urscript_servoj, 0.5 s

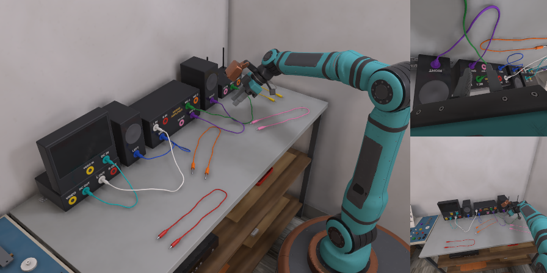R joints 28 -4 115 47 60 -88, 646 -151 121, 53 44 -73, -63 77 1, 30. Camera -19 1035 955, 45 -66 -60, -83 -56 -2
servoj([0.4900, -0.0775, 2.0089, 0.8272, 1.0512, -1.5404])
rq_move(187)

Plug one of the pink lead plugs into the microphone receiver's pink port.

servoj([0.6889, 0.0208, 1.9982, 0.7721, 1.4190, -2.0568])
